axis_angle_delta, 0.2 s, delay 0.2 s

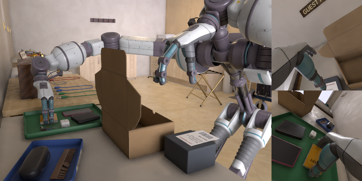R 822 -450 23, 1 1 -100, 25 97 1, 100, tips 21 -4 154, 30 117 155, 6 117 154. L 613 163 270, 14 0 -99, -99 1 -14, 119, tips 22 14 152, 30 -130 154, 6 -130 154. Base. Camera 1106 616 387, -59 -78 -23, -80 60 0

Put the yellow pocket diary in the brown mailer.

right position: -0.8 0.3 3.1; rotation: -0.26 0.96 0.09 0.2; gripper: 8.6; thumb: 0.0 1.4 0.2; index: 0.0 -0.8 0.1; middle: 0.0 -0.6 0.1
left position: 0.1 0.0 0.0
base: 0.0 0.0 0.0
